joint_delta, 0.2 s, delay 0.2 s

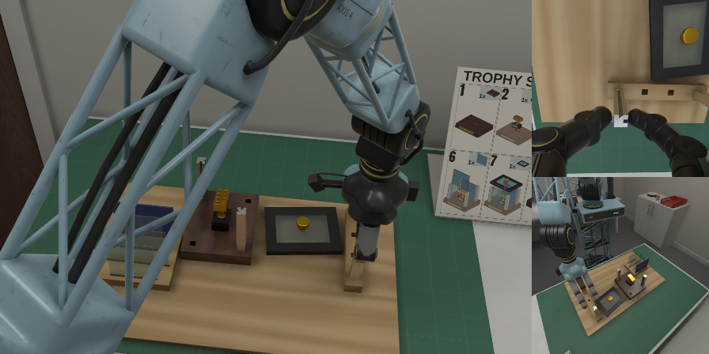R joints 28 37 3 107 0 34 -34, 650 -268 131, 4 1 -100, 99 15 5, 18, tips 0 -22 176, 30 124 157, 0 18 179, -30 124 157. Torso joints 567. Camera -83 -277 963, 70 17 -70, 27 -96 3

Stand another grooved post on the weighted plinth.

R500502500502500496500482t500513496i500498502m500480493r500497502
